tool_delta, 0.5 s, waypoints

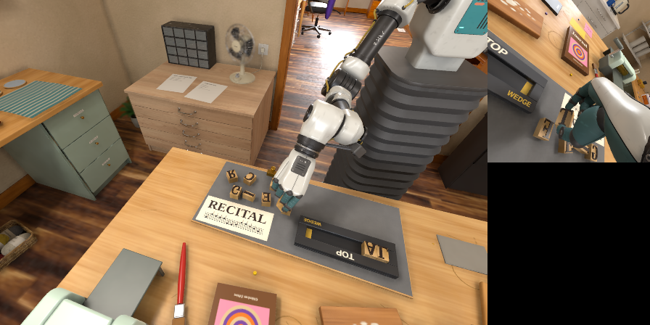R 124 483 347, -16 99 6, -41 -1 -91, 16, tips 15 24 124, 15 68 125, 7 43 66, -10 41 58, -21 41 53. Base. Camera 559, 2 70 71, 100 -2 0

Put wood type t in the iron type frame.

R405489522502452504486t501508498i501492498m500501498r499502498l500501498 B500500500
